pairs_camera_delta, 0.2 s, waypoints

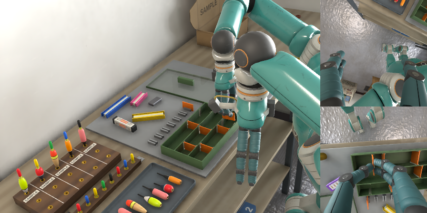R 219 16 1298, 14 88 45, -60 44 -67, 0, tips 0 -8 144, 12 7 146, -12 7 146. L 187 96 837, 9 82 56, 28 -56 78, 126, tips 0 75 145, 12 -74 147, -12 -74 147. Base. Camera 1626, -9 -82 -56

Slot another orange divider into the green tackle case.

R: position x=+0 y=+1 z=+0 rotation rx=-0.6 ry=-0.8 rz=-0.5 thumb thumb_x=+0 thumb_y=+14 thumb_z=-7 index index_x=+0 index_y=-10 index_z=-5 middle middle_x=+0 middle_y=-10 middle_z=-5 | L: position x=+0 y=+0 z=+0 | base forward=+0 left=+0 turn_left=+0.1
